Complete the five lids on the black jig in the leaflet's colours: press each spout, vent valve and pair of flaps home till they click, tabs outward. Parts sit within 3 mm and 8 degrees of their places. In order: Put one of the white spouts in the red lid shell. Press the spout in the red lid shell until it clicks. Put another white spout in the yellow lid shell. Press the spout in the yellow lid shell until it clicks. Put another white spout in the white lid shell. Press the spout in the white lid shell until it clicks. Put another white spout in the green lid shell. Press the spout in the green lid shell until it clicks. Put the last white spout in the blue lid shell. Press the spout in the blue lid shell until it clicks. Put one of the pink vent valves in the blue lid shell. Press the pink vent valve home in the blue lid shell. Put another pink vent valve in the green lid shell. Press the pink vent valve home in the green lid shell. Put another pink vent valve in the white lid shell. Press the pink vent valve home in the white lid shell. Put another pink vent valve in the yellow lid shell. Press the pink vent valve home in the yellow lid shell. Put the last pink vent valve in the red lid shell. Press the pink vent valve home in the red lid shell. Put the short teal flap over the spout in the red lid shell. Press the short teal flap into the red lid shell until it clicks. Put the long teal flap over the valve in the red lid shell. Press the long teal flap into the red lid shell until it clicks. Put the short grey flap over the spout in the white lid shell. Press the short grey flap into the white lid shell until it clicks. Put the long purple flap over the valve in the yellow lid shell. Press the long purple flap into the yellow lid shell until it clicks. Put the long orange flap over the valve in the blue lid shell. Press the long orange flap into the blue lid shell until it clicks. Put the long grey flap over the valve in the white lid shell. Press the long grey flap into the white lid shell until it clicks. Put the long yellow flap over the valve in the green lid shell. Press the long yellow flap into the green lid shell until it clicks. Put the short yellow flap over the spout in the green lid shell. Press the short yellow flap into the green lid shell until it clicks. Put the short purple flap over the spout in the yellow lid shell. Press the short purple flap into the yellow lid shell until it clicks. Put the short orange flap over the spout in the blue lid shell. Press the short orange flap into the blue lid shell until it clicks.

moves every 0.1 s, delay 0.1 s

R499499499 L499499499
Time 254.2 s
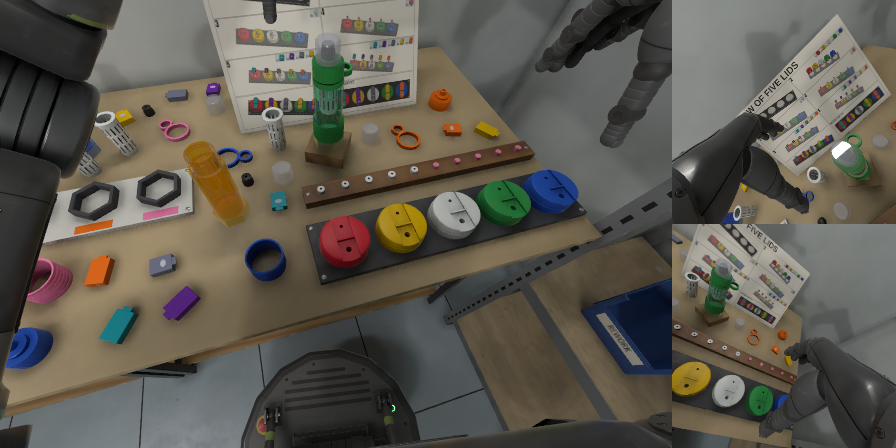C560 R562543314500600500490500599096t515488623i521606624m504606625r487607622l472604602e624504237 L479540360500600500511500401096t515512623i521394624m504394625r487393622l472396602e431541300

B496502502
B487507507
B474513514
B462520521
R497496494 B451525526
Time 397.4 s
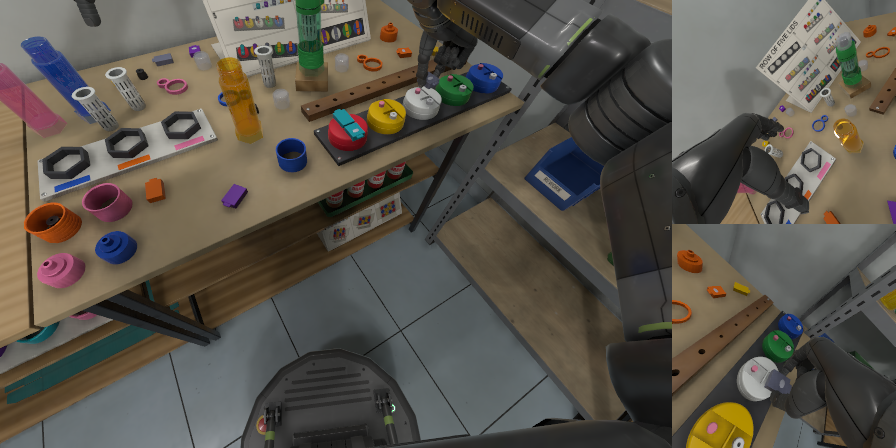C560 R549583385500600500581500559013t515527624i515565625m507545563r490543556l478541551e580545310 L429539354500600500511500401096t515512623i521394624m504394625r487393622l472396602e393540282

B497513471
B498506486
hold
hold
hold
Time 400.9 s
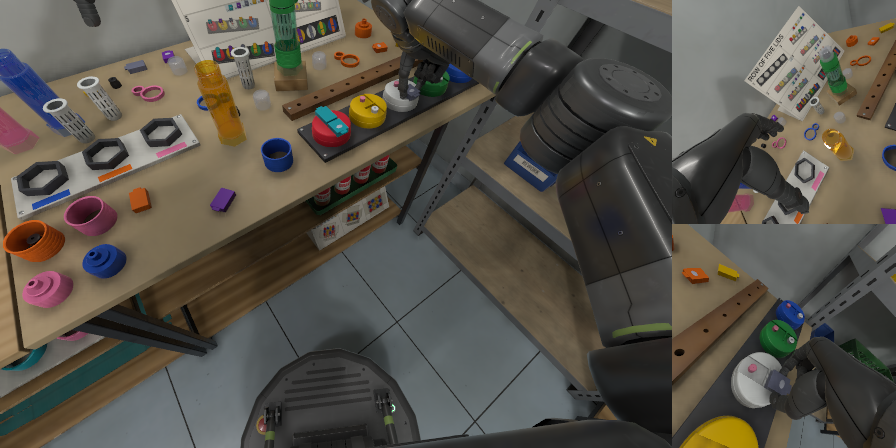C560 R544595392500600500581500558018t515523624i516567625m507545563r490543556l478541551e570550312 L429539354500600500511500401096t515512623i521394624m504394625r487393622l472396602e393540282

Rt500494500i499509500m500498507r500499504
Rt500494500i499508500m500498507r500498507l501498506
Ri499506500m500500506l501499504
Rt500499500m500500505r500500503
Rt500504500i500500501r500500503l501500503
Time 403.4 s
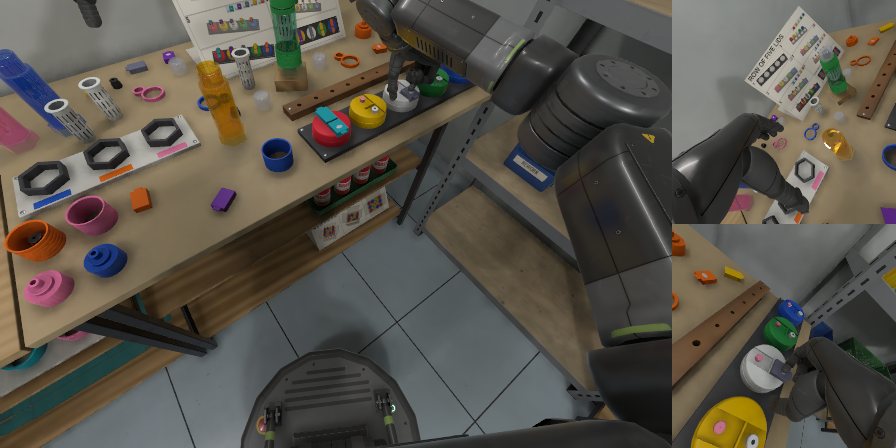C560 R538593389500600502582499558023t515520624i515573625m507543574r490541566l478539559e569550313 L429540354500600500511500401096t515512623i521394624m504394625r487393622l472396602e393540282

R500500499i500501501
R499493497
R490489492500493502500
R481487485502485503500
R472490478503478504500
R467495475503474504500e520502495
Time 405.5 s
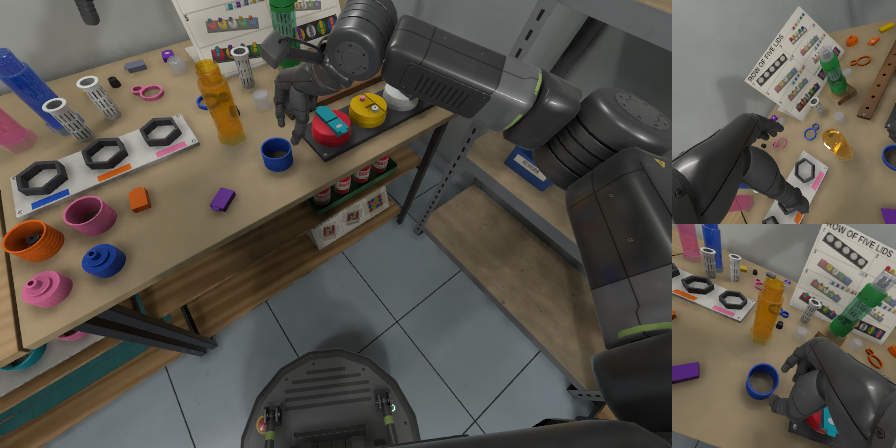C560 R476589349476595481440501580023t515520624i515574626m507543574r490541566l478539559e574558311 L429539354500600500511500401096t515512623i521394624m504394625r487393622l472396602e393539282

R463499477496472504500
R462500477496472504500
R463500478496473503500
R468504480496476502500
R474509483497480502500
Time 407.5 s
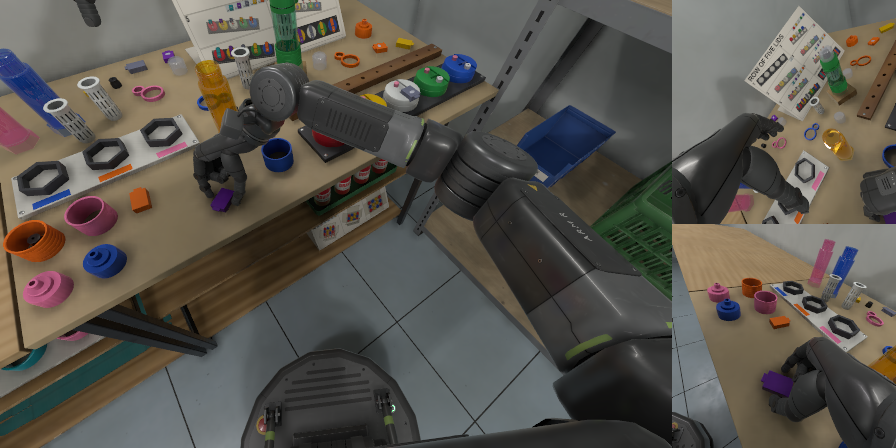C560 R450605325488591460404500529023t515521624i515574626m507543574r490541566l478539559e551572310 L430539354500600500511500401096t515512623i521394624m504394625r487393622l472396602e393540282

Rt500502500i500496500
Rt500504500i500494500
Ri500493500
Rt500504500i500493499
Rt499504500i500493499
Ri500494500
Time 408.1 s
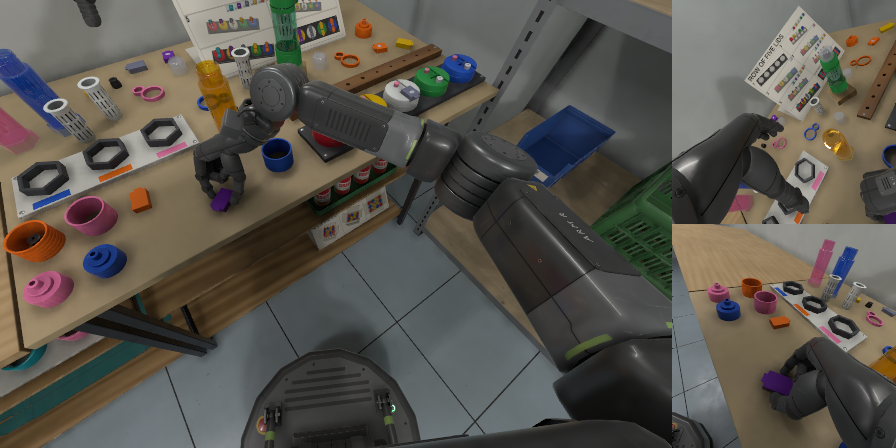C560 R450605325488591460404500529016t516524624i515566625m507543574r490541566l478539559e551572310 L430539354500600500511500401096t515512623i521394624m504394625r487393622l472396602e393540282

Rt500502500i501498500
Rt500507498i501493498m500500499r500500499l501500499
Rt500512497i502488496m500500497r500500497l501500497
Rt501514497i502487496
Rt501515496i502487496m500500497r500500497l501500497
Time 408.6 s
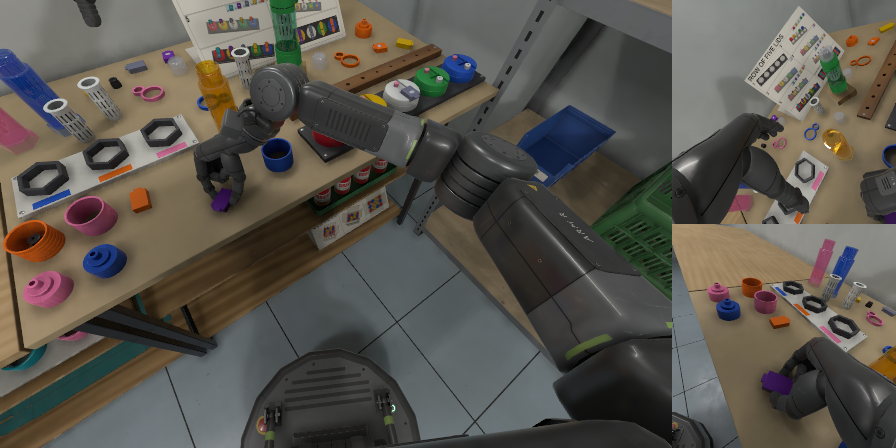C560 R450605325488591460404500529014t516525624i515564625m507543572r490541564l479539557e551572310 L430539354500600500511500401096t515512623i521394624m504394625r487393622l472396602e393540282

Rm500500497r500500497l501500498
Rm500500497l500500498
Rt500514497m500500497r500500497l500500498
hold
Rm500500497r500501497l500501498
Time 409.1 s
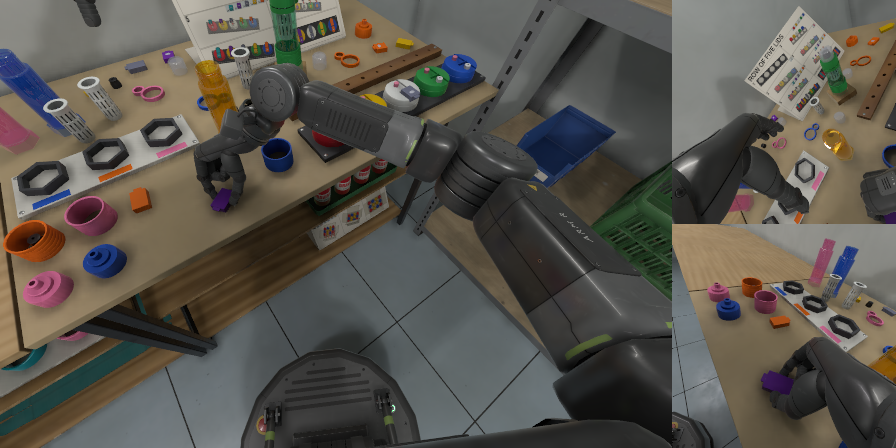C560 R450606325488591460404500529013t516526624i515564625m507543567r490540559l479539554e551572310 L429539354500600500511500401096t515512623i521394624m504394625r487393622l472396602e393540282

R501495499
R501487499m500500497l500501498
R501472500t501513497i502489497m500501498r499501498l500501499
R503458500500501501500t501508498i501493498l500501499e501477506
R510457504501507501500t501507499i500495499r500501500l500501500
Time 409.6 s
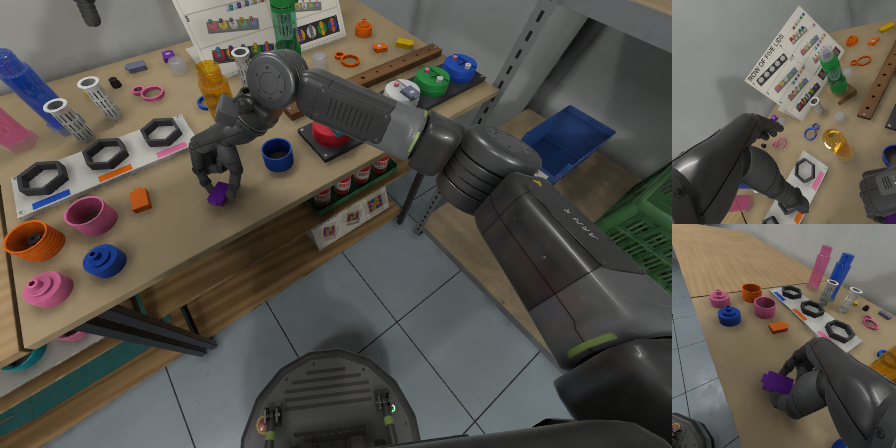C560 R450596325487591460404500530014t515526624i516564625m507544563r490542556l478541551e551567311 L430539354500600500511500401096t515512623i521394624m504394625r487393622l472396602e393539282

R523471512500517500500m500500501
R533486519500525500500t501506499l501500501
R536494522500528500500t500507499i501492498r500500501
R536498521500529500500t500508498i501490497
R535499520500528500500t501510498i502489497m500501499r499501499
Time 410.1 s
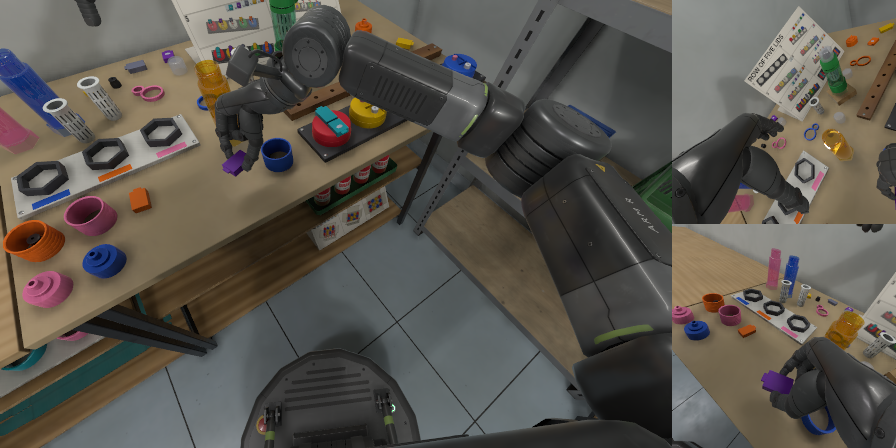C560 R463588335473591468424500565014t516526624i515565625m507544564r490542558l479541552e569562311 L430539354500600500511500401096t515512623i521394624m504394625r487393622l472396602e393539282

R535499520500529500500t501511497i502488497l500500499
R535499521500529500500t501513497i502487497e529494493
R535499521499529500500t501515496i502486496r500500499e525494493
R535499520500528500500t501514496e521496494
R534499520500528500500e517498494
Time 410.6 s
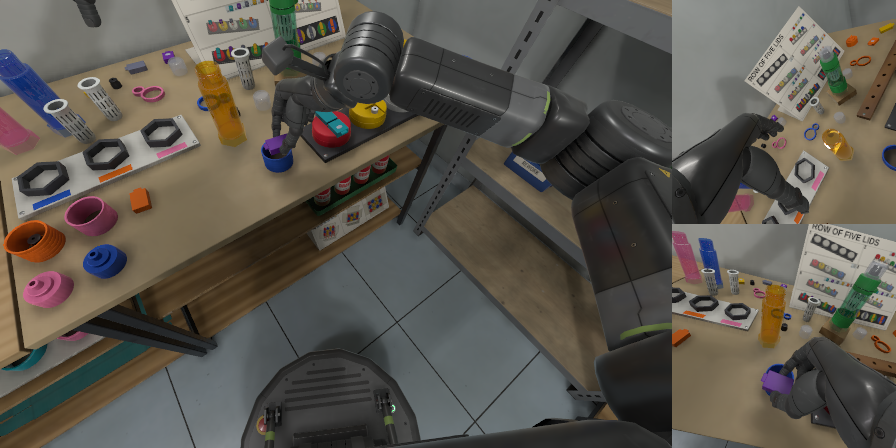C560 R480588346460591486465499594014t516526624i515564626m507545563r490543556l478541551e584559308 L429539354500600500511500401096t515512623i521394624m504394625r487393622l472396602e393540282

R534499520500528500500t501511497i502488496e513499495
R534498520500529500500t501513497i502487496e510498496
R534500520500529500500t501514497i502486496
R533499520500529500500
R533499521500529500500
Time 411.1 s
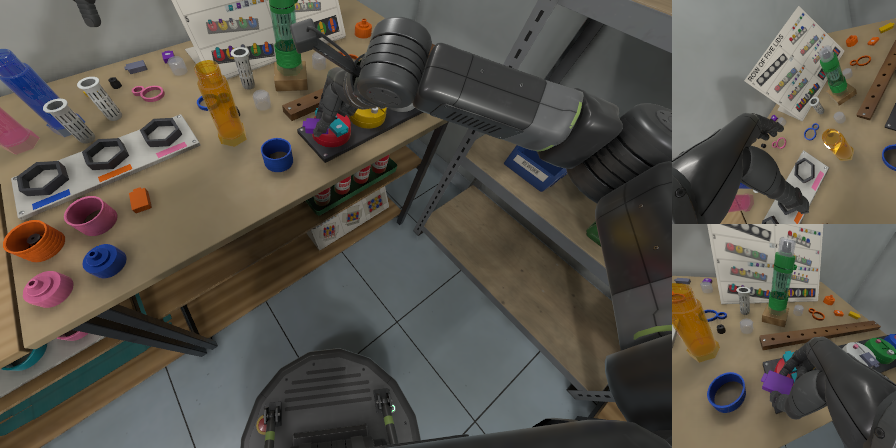C560 R497588358458590506514499599014t516526624i515564625m507545563r490543556l478541551e589559306 L429539354500600500511500401096t515512623i521394624m504394625r487393622l472396602e393540282

R533499521500529499500
R533500520500529499500e497496502
R532499520500528500500
R532499520500528500500
R530499519500526500500t501512497i502488496
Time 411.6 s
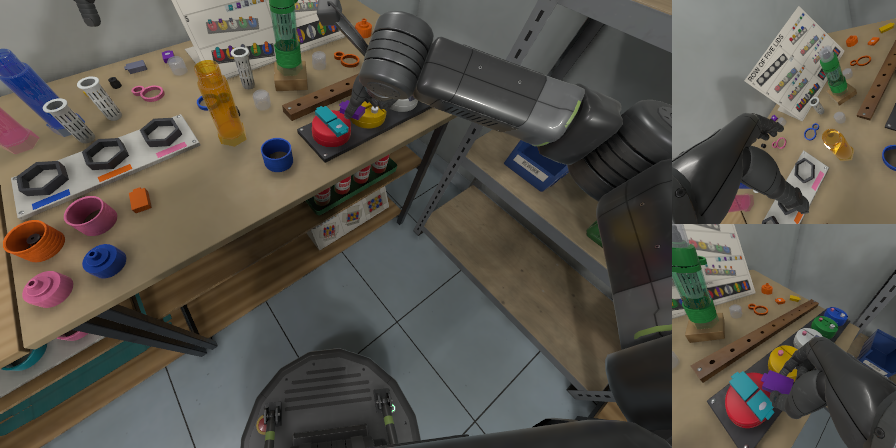C560 R514588370466591526560500580014t516526624i515564625m507545563r490543556l478541551e588558307 L429539354500600500511500401096t515512623i521394624m504394625r487393622l472396602e393540282

R526499517500524499500t501510498i502490497
R521499514500519499500t500509498i501491498
R514499509500513500500t500507498i501492498
R509499504500508500500t500506499i500494499r500500501
R505499501i501493498m499500501l500500501
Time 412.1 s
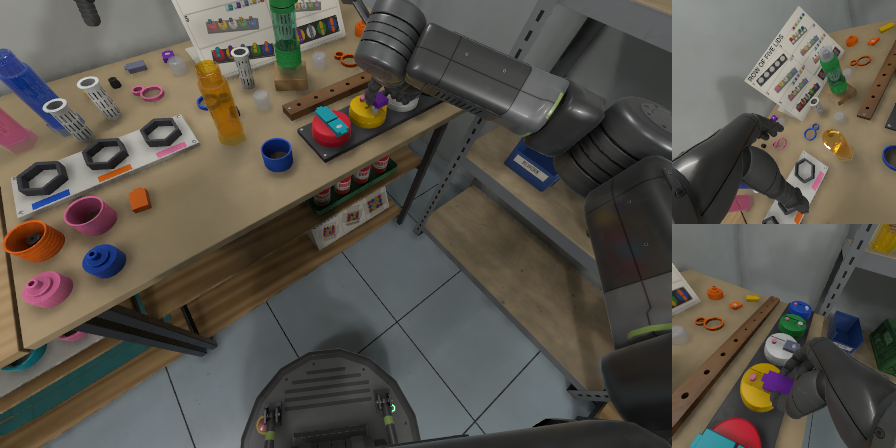C560 R524588376475591534581500559014t516526624i515565626m507545563r490543556l478541551e584558308 L429539354500600500511500401096t515512623i521394624m504394625r487393622l472396602e393539282

hold
Rm500499502r500500501
hold
R499499500
R496499505e494496502
R493500511
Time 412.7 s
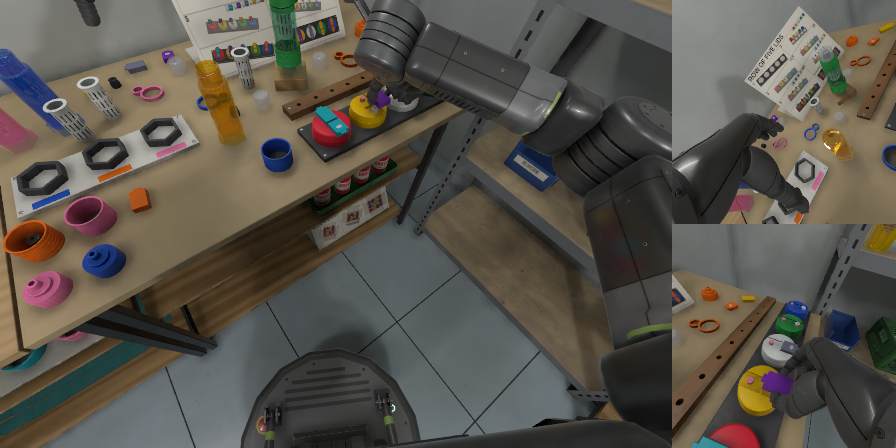C560 R524588377476591534581499558014t515525625i515564625m507544565r490543558l478541552e583558308 L429539354500600500511500401096t515512623i521394624m504394625r487393622l472396602e393539282

R489500517
R486502520500499501500
R487501518
R492501512t501509498i501493498
R497504505t501507499i501494499m500501499r500500499
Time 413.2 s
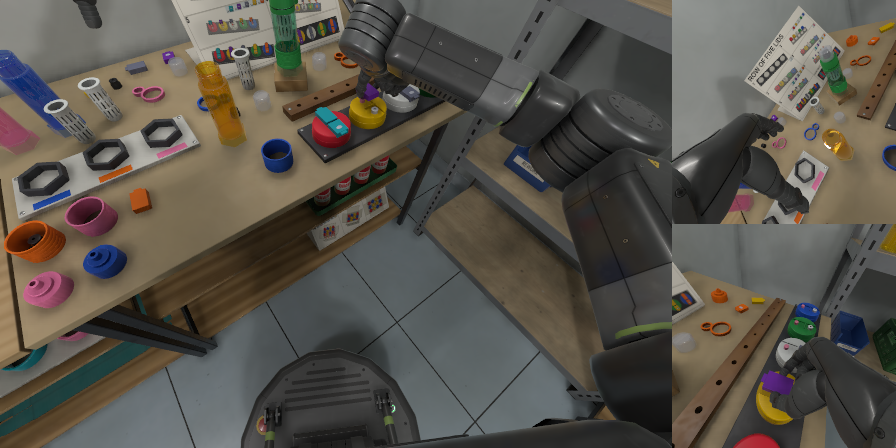C560 R518590386475591534581500559014t515525625i515564625m507544565r490543558l478541552e575557311 L429540354500600500511500401096t515512623i521394624m504394625r487393622l472396602e393540281

R499508501m500501500
R500511499r500499500
R501510499r500500501
R501508499
R501504499
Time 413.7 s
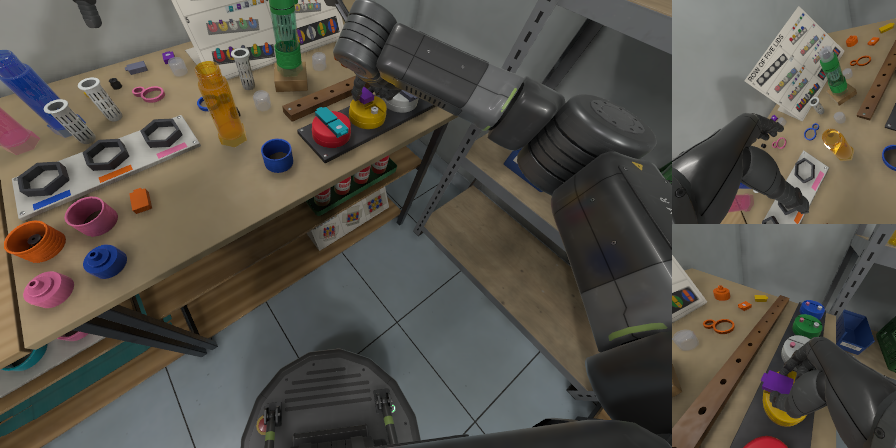C560 R518594387475591534581500559014t516526625i515565626m507545565r490542558l478541552e574560311 L429540354500600500511500401096t515512623i521394624m504394625r487393622l472396602e393540282

R501501498
R502500497t500505499i500495499
Rt500501500i500498500
Rt500499500i500501500
Rt500499500
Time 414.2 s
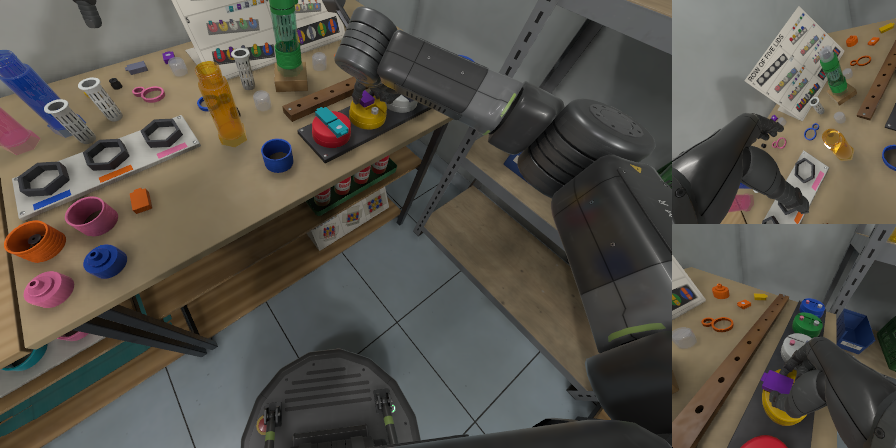C560 R518595386475591534581500559015t516525625i515565626m507545565r490542558l478541552e575561311 L429540354500600500511500401096t515512623i521394624m504394625r487393622l472396602e393540282

Rt500498500i500502500
Rt500497500i500503500
Rt499494500i500508500m500500501r500499501l500499501
Rt499493500i500510500m500499505r500500503l500499504
Rt498494499m500500506r500501504
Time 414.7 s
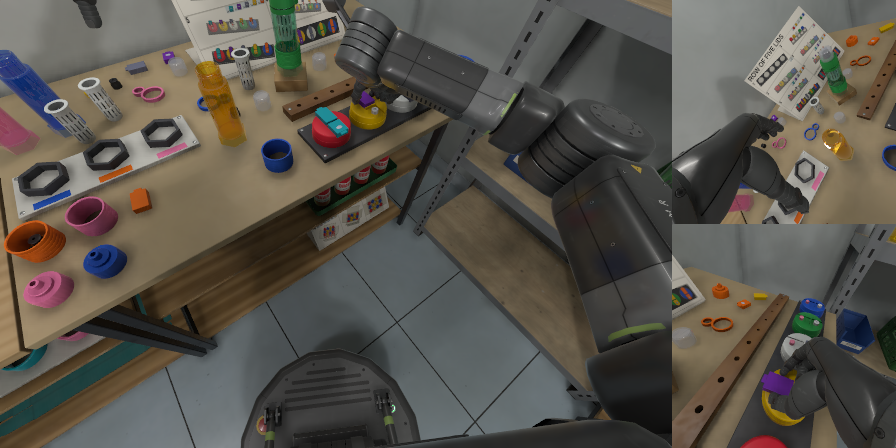C560 R518595386475591534581500559022t517521625i515570626m507545565r490542559l478541553e575561310 L429540354500600500511500401096t515512623i521394624m504394625r487393622l472396602e393540282

Ri500505499m499500506r500500504l500500503
Rt498497499m499499504r500500502
Rt498501500i499500500m500499503r500498504l501499504
Rt499505500i500495500r500498503l501499503
Rt500511499i501489499m500500498r500499500l501499500
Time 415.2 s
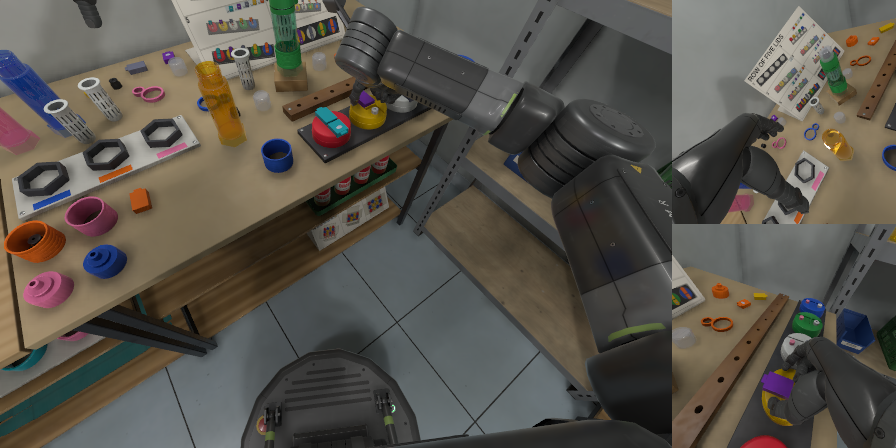C560 R518595386475591534581500559028t515517624i515577625m506543573r490541565l478540559e575561310 L429540354500600500511500401096t515512623i521394624m504394625r487393622l472396602e393540282

Rt501515498i502486498m500500497r500500497l501500497
Rt500514498i501488498m500500497
Rt499493501i499507501m500500502r500500502l500500502
Rt498491501i498509501m500500502r500500502l500500502
R501495500t499491501i499509501m500500502r500500502
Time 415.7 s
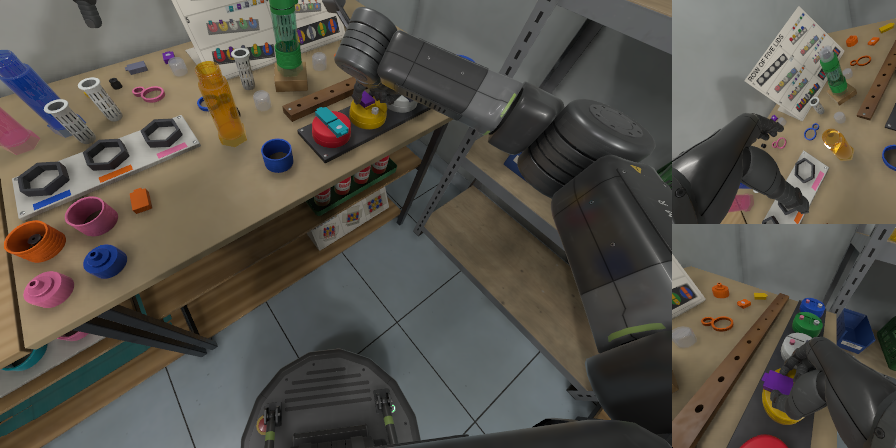C560 R518595386475591534581500559017t516525624i516570625m506543572r490540564l479539558e575561310 L429540354500600500511500401096t515512623i521394624m504394625r487393622l472396602e393540282

R501488499t499493501i500502500m500500502r500500501l500500501
R497484497t499498500i500499500e498490502
R490488493t500502500i500498500
R485495490
R485500490
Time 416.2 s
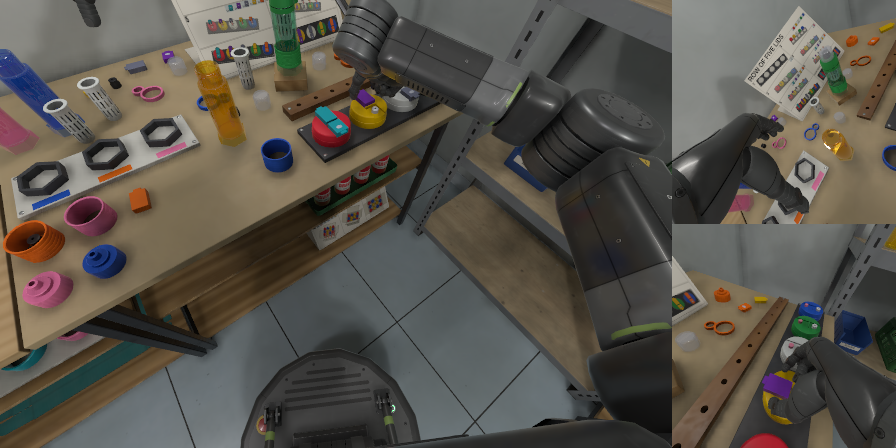C560 R515591384475591534581500559025t515519624i515574625m506543574r490540566l479539559e573558311 L429539354500600500511500401096t515512623i521394624m504394625r487393622l472396602e393540282

R490503493
R495507496
R499509499
R501509499
R501509499
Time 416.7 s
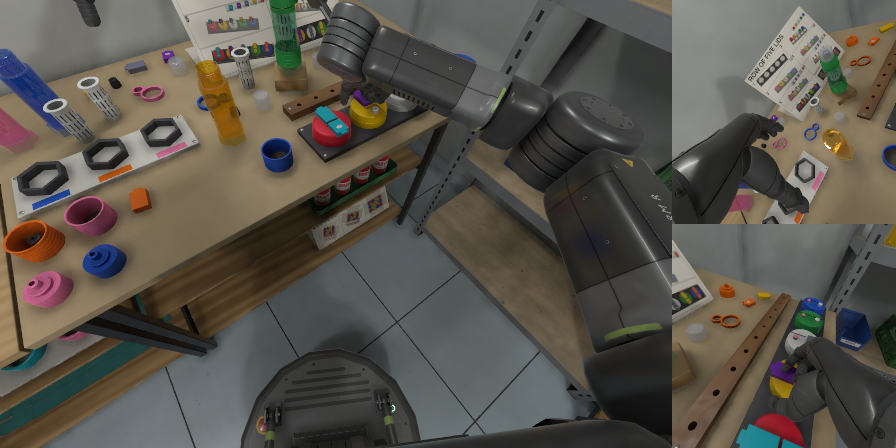C560 R512593383475590535581500559023t515520624i515573625m506543574r490540566l479539559e571559311 L429539354500600500511500401096t515512623i521394624m504394625r487393622l472396602e393540282

hold
hold
R500500499i499502501
R501492497498499500500i499503501
R508481488497495499500
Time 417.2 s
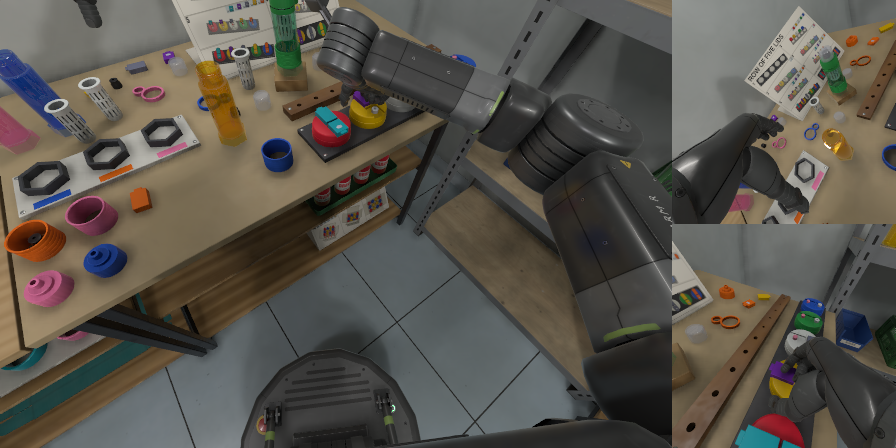C560 R512593382476591534581499559024t515520624i515574626m506543574r490540566l479539559e571559311 L429540354500600500511500401096t515512623i521394624m504394625r487393622l472396602e393540282

R516471477497490498500e528484495
R524468466495485497500i500499500
R526469459494482495500
R527471458494480494500
R527471457495480493500
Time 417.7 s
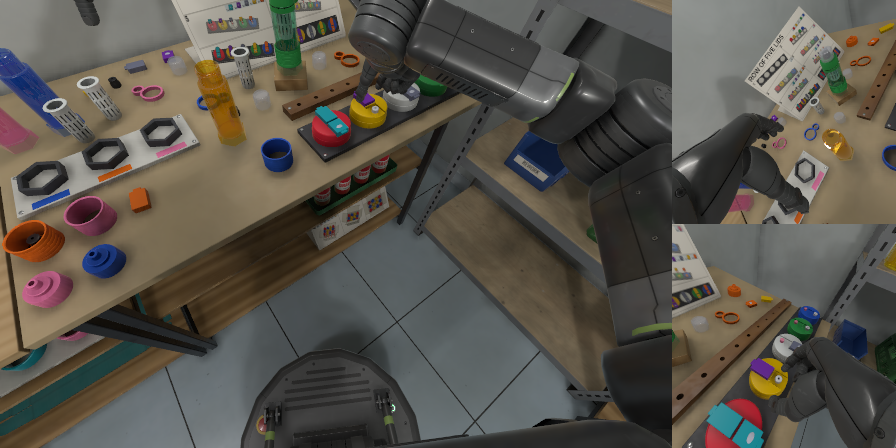C560 R521580368475594523566500575024t515520624i515574626m506543574r490540566l479539559e589552306 L429539354500600500511500401096t515512623i521394624m504394625r487393622l472396602e393539282

R527471457495480493500e538483480
R527471456495480493500e536482478
R527471457495480493500
R526471457496480492500
R526471457497480492500
